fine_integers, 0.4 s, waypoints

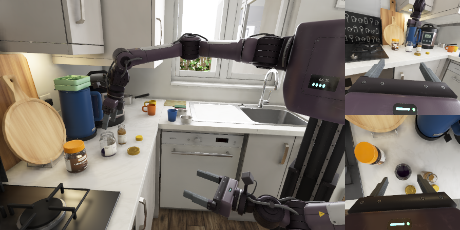R 493 -677 162, 18 -20 -96, -73 -68 0, 81. L 423 -235 85, 32 -95 0, -95 -32 0, 98. Camera 801 42 477, -65 -68 -34, -73 68 4
49276,-67739,16187,27593,-11957,3788,8061,42326,-23450,8480,14436,-10402,14451,9796

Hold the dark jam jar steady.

49816,-68488,11747,27592,-11960,3794,8061,42331,-23442,8483,14434,-10404,14451,9796
